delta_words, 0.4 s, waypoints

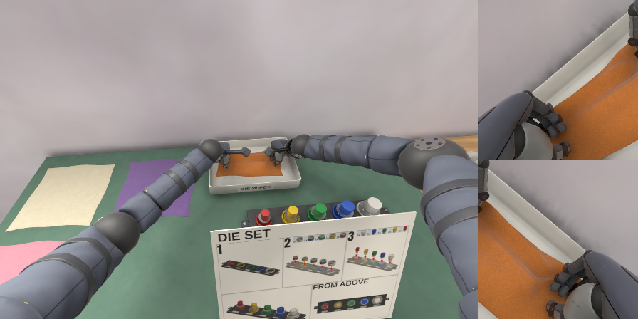R 141 641 568, -7 100 5, -23 -6 97, 12, tips 15 34 124, 21 61 126, 4 61 126, -12 61 122, -28 64 110. L -51 636 549, 7 100 5, -4 6 -100, 13, tips 15 -33 125, 21 -60 125, 4 -61 125, -13 -61 122, -27 -64 109. Base. Head 0 48. Camera 662, 0 74 67, 100 0 0

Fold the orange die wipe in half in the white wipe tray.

R down 3 open 1t500499500i500500500m500500500r500501500l500500500 L down 7 open 1t500500500i500500500m500500500r500500500l499499500 B500500500
